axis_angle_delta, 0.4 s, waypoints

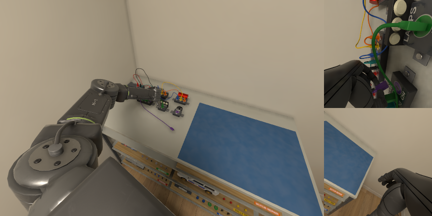R 344 -419 310, 0 0 -100, 100 1 0, 81, tips 13 -10 103, 18 89 104, 3 90 105, -11 90 102, -24 88 86. L 600 524 49, -9 70 -71, -99 -14 0, 4, tips 15 -27 91, 15 -49 92, 5 -38 53, -9 -36 47, -18 -35 43. Base. Head 37 46. Camera 117 48 622, 56 42 -72, 60 -80 0

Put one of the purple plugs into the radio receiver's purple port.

right position: 0.0 0.0 0.0; thumb: 0.0 0.0 0.0; index: 0.0 0.0 0.0; ring: 0.0 0.0 0.0
left position: -0.4 -0.6 -0.9; rotation: 0.50 -0.36 -0.79 0.1; gripper: 0.0; thumb: 0.0 -0.6 -0.2; index: 0.1 0.6 -0.3; middle: 0.0 0.0 -0.1; ring: 0.0 0.0 0.0; little: 0.0 0.0 0.0
base: 0.0 0.0 0.0
